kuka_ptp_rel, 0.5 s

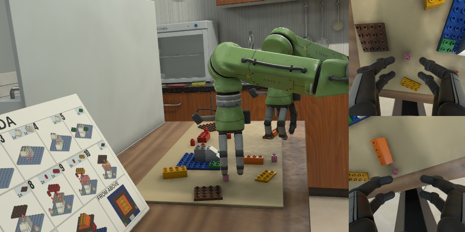R joints -34 -23 30 107 119 149 -105, 316 -41 74, 0 0 -100, -21 -98 0, 51, tips 18 -34 133, 18 34 133, -18 34 133, -18 -34 133. L joints -9 -26 54 73 135 127 -114, 421 144 50, 0 0 -100, 21 -98 0, 50, tips 19 33 146, 18 -33 147, -18 -34 146, -18 33 147. Torso joints 772. Base. Camera 234 1015 366, 35 -92 -20, -94 -34 -8

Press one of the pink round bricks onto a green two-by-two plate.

R: GRIP(51.4)
L: PTP_REL {A1 -0.08, A2 1.05, A3 -2.85, A4 -0.43, A5 2.18, A6 -3.57, A7 2.27}
L: GRIP(36.7)
L: SET_thumb({thumb_x 0.0, thumb_y -4.1, thumb_z 0.1})
L: SET_index({index_x 0.0, index_y 5.1, index_z 0.1})
L: SET_middle({middle_x 0.0, middle_y 3.7, middle_z 0.1})
L: SET_ring({ring_x 0.0, ring_y -4.0, ring_z 0.1})
